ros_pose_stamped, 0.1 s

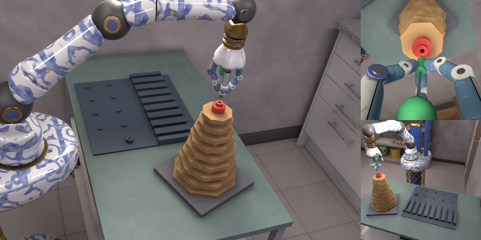R 628 -95 387, -2 1 -100, 49 -87 -2, 9, tips 0 -13 146, 12 6 146, -10 6 146. Base. Camera 43 -947 1091, 37 68 -63, 91 -39 11
pose: {position: {x: 0.6281, y: -0.0951, z: 0.3869}, orientation: {x: -0.967, y: -0.253, z: 0.008, w: 0.008}}
gripper: {position: 0.0094}
thumb: {thumb_x: 0.0000, thumb_y: -0.0128, thumb_z: 0.1456}
index: {index_x: 0.0117, index_y: 0.0065, index_z: 0.1459}
middle: {middle_x: -0.0101, middle_y: 0.0064, middle_z: 0.1459}
base: {forward: 0.0000, left: 0.0000, turn_left: 0.000}

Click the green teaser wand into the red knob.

pose: {position: {x: 0.6313, y: -0.0924, z: 0.3826}, orientation: {x: -0.967, y: -0.253, z: 0.016, w: 0.011}}
gripper: {position: 0.0098}
thumb: {thumb_x: 0.0000, thumb_y: 0.0068, thumb_z: 0.1343}
index: {index_x: -0.0133, index_y: -0.0080, index_z: 0.1276}
middle: {middle_x: 0.0147, middle_y: -0.0079, middle_z: 0.1279}
base: {forward: 0.0000, left: -0.0001, turn_left: 0.000}
